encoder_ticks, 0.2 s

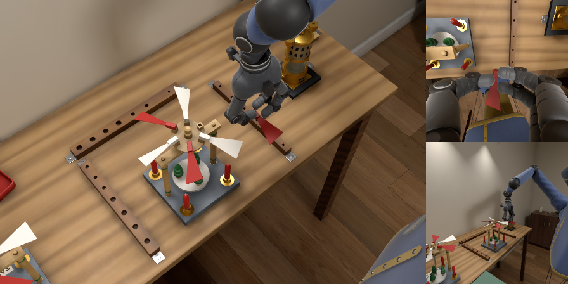R joints 139 25 -116 126 -67 36 -68, 555 -77 1050, -4 -10 -99, -27 -96 10, 4, tips 0 -16 159, 15 10 160, -15 11 160. Torso joints 554. Base. Camera 192 506 1972, 35 -42 -84, -76 -64 0
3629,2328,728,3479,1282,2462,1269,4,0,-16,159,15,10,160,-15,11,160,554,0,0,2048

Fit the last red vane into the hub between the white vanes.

3649,2303,732,3453,1279,2475,1066,0,0,-12,157,15,7,158,-15,8,158,554,0,0,2048
